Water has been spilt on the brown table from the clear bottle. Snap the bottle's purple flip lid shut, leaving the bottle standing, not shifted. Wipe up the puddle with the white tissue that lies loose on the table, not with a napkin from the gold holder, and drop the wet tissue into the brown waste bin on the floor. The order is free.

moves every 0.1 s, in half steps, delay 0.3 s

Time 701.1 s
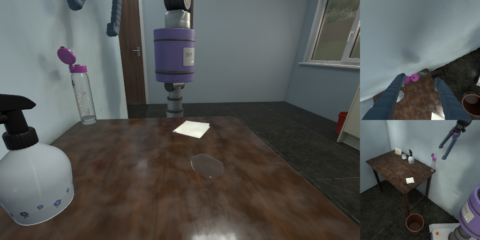C521 R430473422480589459542546578118e475287520

R487518458503484518500
R491518455503482518500
R496520453503482518500
R503520456503482518500
R508516457502482516500
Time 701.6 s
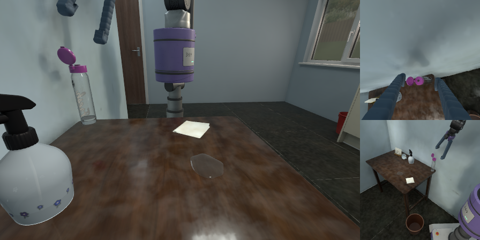C521 R425480411472586458521548585118e473294507

R511512464501484512500
R510508475500490508500
R507504486500494506500
hold
hold
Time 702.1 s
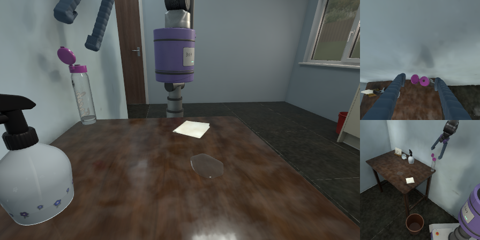C521 R426486400467583456500547588118e475301496

R498496500
hold
hold
hold
hold
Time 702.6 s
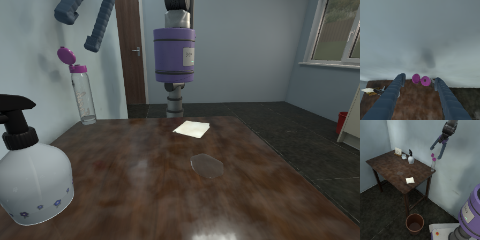C521 R427486399466583455498547588118e476302494

R498496500
hold
hold
R498500500
R494512493
